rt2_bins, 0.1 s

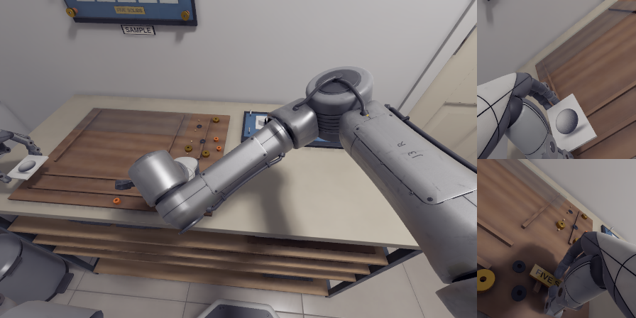R 443 194 20, 0 0 -100, 100 2 0, 5, tips 17 36 122, 19 66 123, 7 47 76, -11 44 68. L 428 642 82, 0 0 -100, -100 -2 0, 76, tips 11 -6 134, 26 -97 135, 7 -98 135, -11 -47 60. Base. Camera 132 12 515, 66 7 -75, 11 -99 0

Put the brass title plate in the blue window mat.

0 128 128 129 128 128 128 255 127 128 129 128 128 128 128 128 128 128 128 128 128 128 128 128 128 128 106 128 128 128 128 128 128 128 128 128 128 128 128 128 128 128
